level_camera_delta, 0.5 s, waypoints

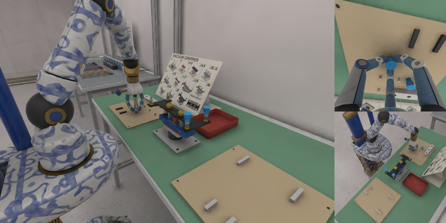R -171 387 822, 0 100 -1, -24 1 97, 22, tips 0 -18 147, 17 10 147, -17 10 147. Base. Camera 1269, -1 44 90, 100 1 0

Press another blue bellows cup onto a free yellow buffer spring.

R500481500500500500481t500516491i479488487m520488487 B500500500
